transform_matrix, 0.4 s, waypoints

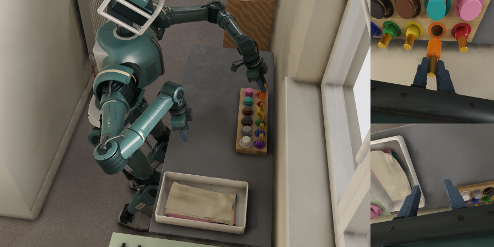R 303 -263 202, 21 2 -98, -9 100 0, 46. L 573 112 130, 46 -9 -89, 19 98 0, 16. Base. Camera 491 -1268 1399, -12 65 -75, 98 19 0
right matrix: -0.974 -0.088 0.207 0.303 -0.086 0.996 0.018 -0.263 -0.208 0.000 -0.978 0.202; gripper: 0.046
left matrix: -0.868 0.193 0.457 0.573 0.172 0.981 -0.087 0.112 -0.465 0.003 -0.885 0.130; gripper: 0.016
base: 0.000 0.000 0.000

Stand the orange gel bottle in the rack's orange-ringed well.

right matrix: -0.974 -0.088 0.208 0.303 -0.086 0.996 0.018 -0.263 -0.209 0.000 -0.978 0.202
left matrix: -0.868 0.192 0.459 0.573 0.171 0.981 -0.088 0.113 -0.467 0.002 -0.884 0.097; gripper: 0.000
